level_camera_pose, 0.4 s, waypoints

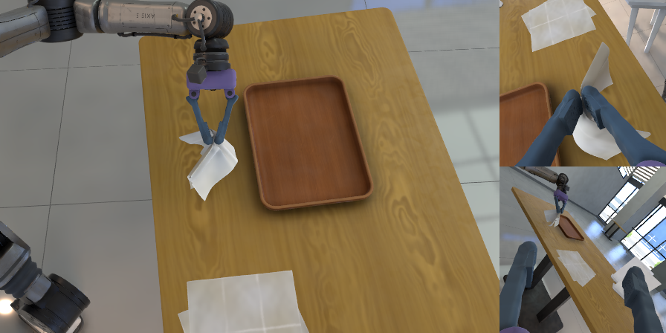R -401 746 39, 62 7 79, 74 -40 -54, 100. L -69 902 620, 2 64 -77, -100 0 -3, 2. Camera 1769, 0 85 53, 100 0 0
R400687260562507579574460446100 L483725405502564423400500497002

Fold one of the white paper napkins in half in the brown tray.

L488729402486564424402500518005
